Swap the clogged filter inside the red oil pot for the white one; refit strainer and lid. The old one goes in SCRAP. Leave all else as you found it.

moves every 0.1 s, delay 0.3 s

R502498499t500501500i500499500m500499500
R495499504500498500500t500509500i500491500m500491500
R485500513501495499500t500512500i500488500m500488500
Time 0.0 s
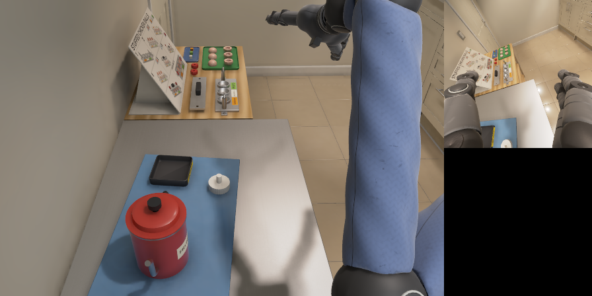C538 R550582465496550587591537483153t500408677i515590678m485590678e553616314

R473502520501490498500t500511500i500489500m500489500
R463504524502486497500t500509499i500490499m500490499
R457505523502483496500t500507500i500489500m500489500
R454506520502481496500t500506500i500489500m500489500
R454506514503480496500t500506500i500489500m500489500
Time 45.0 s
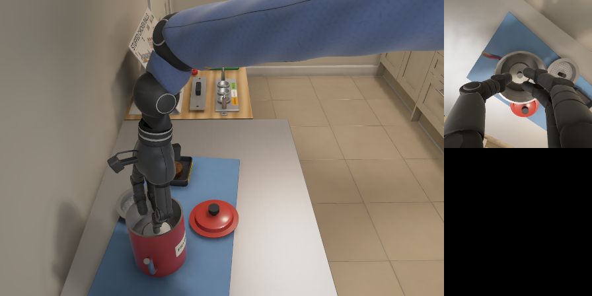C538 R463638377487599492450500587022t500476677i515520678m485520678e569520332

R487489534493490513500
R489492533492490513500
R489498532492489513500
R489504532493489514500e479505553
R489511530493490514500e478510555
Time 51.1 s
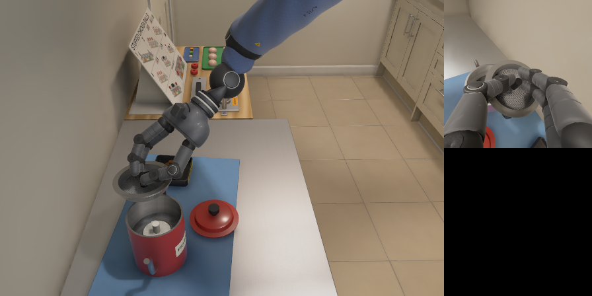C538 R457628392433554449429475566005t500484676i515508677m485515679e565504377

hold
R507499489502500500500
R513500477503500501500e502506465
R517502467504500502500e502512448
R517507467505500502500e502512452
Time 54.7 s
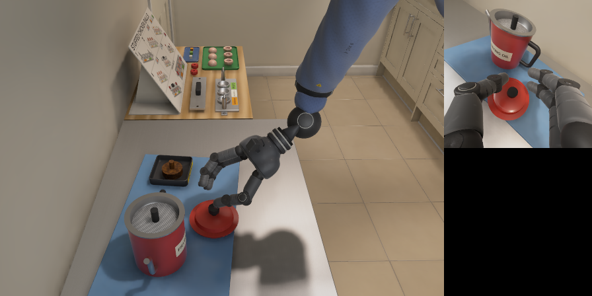C538 R494654404422554470451475583036t500470677i515528678m485529679e560510376

hold
hold
R502510500
R502522500
R501526500
R501523500t500504500i500496500m500495500
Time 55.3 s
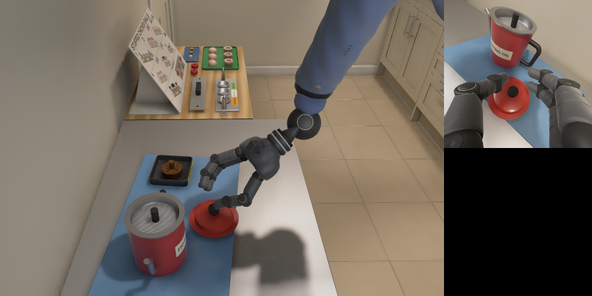C538 R494654404422555470451475583036t500470677i515528678m485529679e559511376

R502515500t500512500i500488500m500487500
R502507499t500512500i500488500m500487500
R502502499t500502500i500499500m500498499
Rt500500499i500502499m500498498
Rt500502497i500501498m500495496
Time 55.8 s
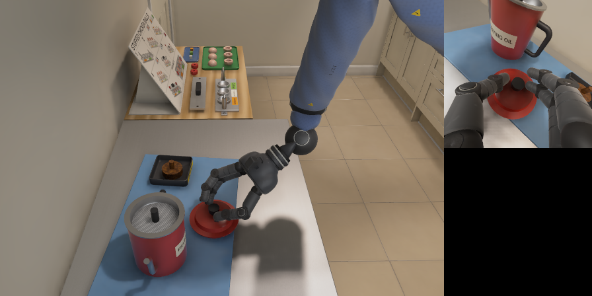C538 R494667404422555470451475583029t500474677i515525678m485525679e551522381

Rt500505497i500497498
Rm500495498
Rt500506499i500496500m500494499
hold
hold
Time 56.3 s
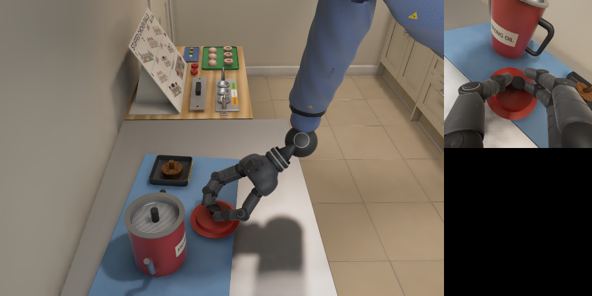C538 R494668404422555470451475583020t500478675i515520676m485522677e550523381

Rm500492498
Rt500506498i500499500
R501496500
R501486500500499500500
R501474499500498500500e513482499
R501461499500497500500
R501452499500496500500
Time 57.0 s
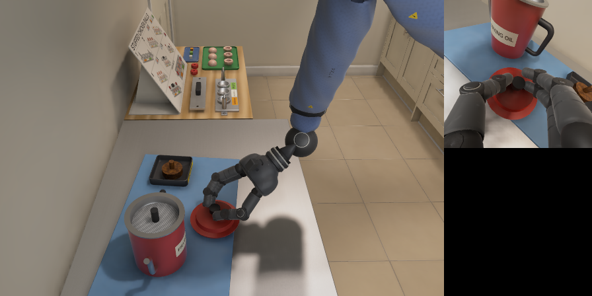C538 R494667404422555470451475583018t500479676i515516677m485522678e550522381

R500448498500495500500
R498448497500494500500e528469494
R495448496500494500500e529472495
R493451494500494500500e526476492
R489460490500495500500e519485489
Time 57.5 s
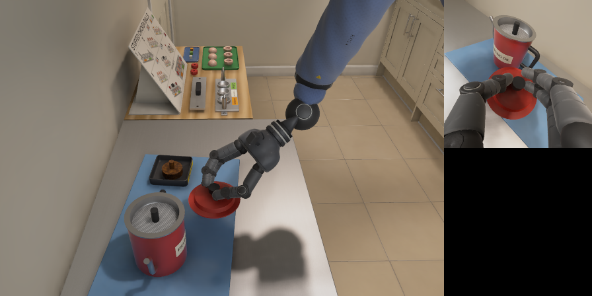C538 R494650404424555466446475581018t500479676i515516677m485522678e563506377

R483470485500495501500
R476478479500495501500
R471483475500496500500
R475491477500497500500
R483499483500497501500
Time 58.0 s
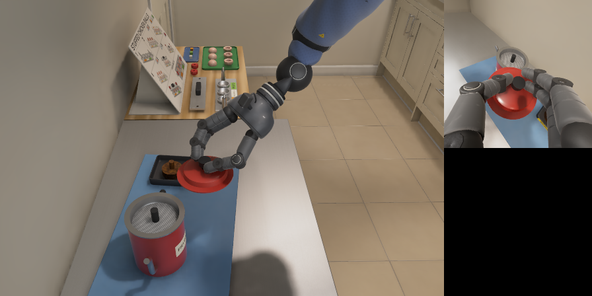C538 R489624399428555457437475574018t500479676i515516677m485522678e576494370

R492504492e490508505
R499506498
R502503500
R502501499
hold
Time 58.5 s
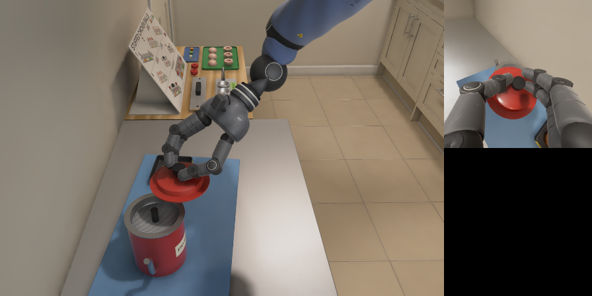C538 R477622389431555453433475570018t500479676i515516677m485522678e575497363

R501499499
hold
hold
R495493493
R488488486
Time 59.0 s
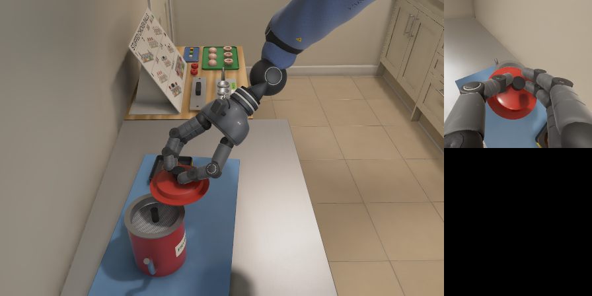C538 R477623389431555453433475570018t500479676i515516677m485522678e574498364

R481485480501500500500
R478487477502500500500e502506479
R480501480
R486516486501500501500
R493526493501500501500
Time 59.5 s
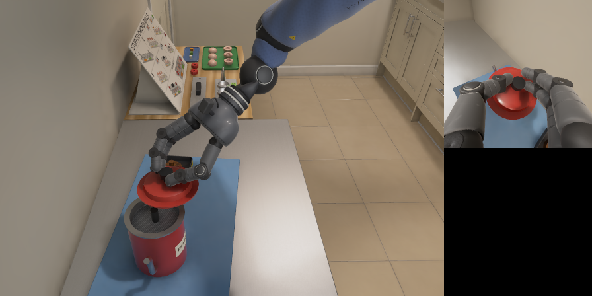C538 R472620384431555453433475570018t500479676i515516677m485522678e576498358

R498526497
R502520498e486513503
R503512499e490509504
R503506499e492507502
R502503499e494506501
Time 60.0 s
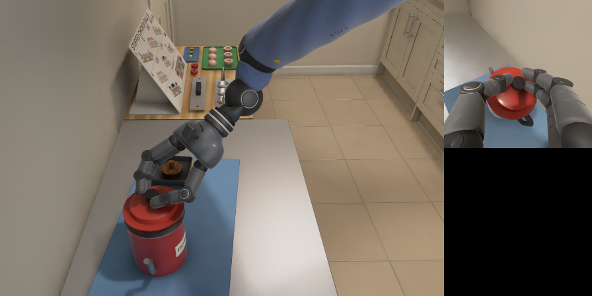C538 R464629378431556454433474569018t500479676i515516677m485522678e570506353

R501501499e496504501
Re497503502
hold
hold
R501499500t500503499m500495499
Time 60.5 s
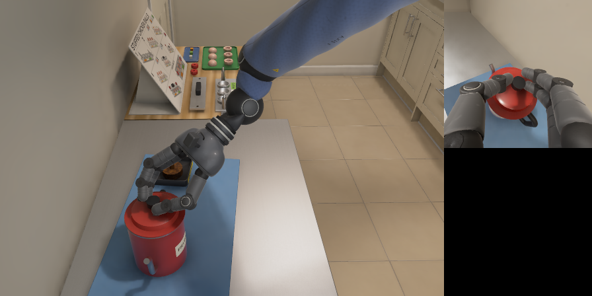C538 R464633377431556454433473569017t500479676i515516677m485522678e568508353

Rt500499500m500499500
Rt500498500i500502500m500502500
R501496499t500499500i500501500m500500499
R501487499t500499500i500502500m500501500
R503476500t500498500i500503500m500503500
R509467503t500487500i500514501m500511500e515484500
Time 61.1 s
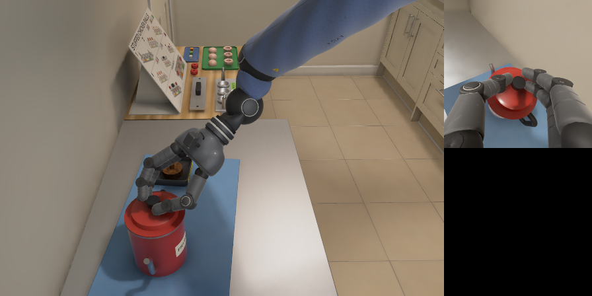C538 R464633378431556454433473569019t500478676i515516677m485523679e568508354

R516464508t500480500i500523501m500518500e518479504
R525467515e517479509
R531473519500500500500e516480513
R531478519i500506500e514482515
R527481516m500501500e512486514
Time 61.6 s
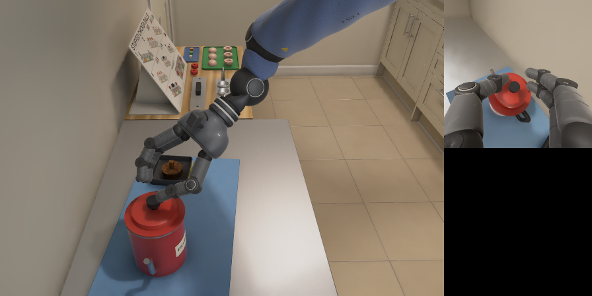C538 R466623379431556454433473569033t500471676i515524677m485529678e576500353

R520486512t500500501e508491511
R513491507e503495508
R506495503e499498505
hold
R502499499
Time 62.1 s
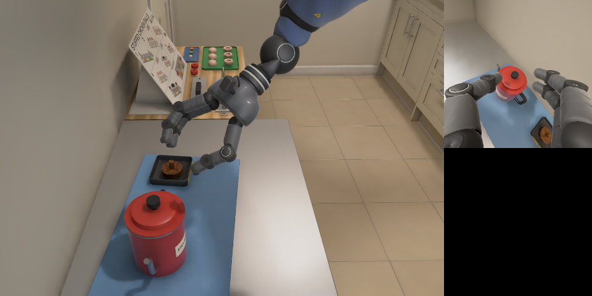C538 R482610389430555454433473569062t500457676i515541678m485542678e585490359

hold
hold
hold
hold
hold
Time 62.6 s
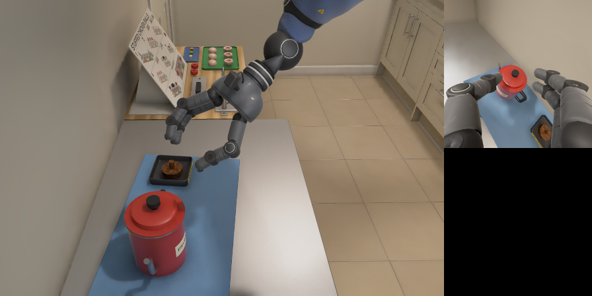C538 R483609390431556454433473569062t500457677i515541678m485542678e586489360

hold
hold
hold
hold
hold
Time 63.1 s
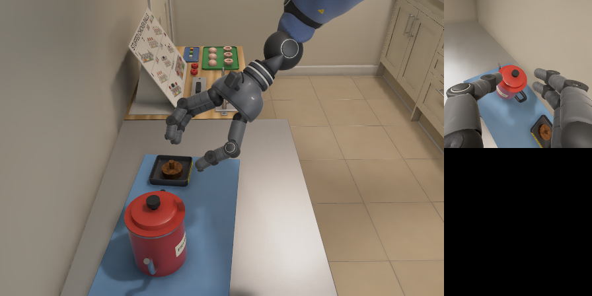C538 R483609390431556454433473569062t500457677i515541678m485542678e586489360

hold
hold
hold
hold
hold
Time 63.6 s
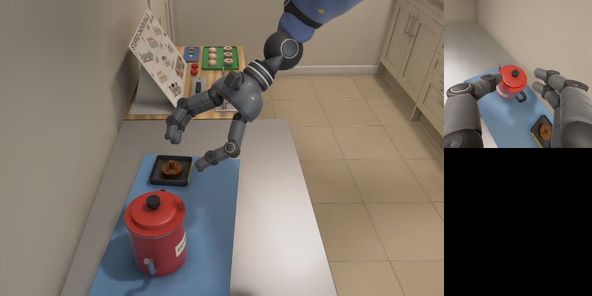C538 R483609390431556454433473569062t500457677i515541678m485542678e586489360

done
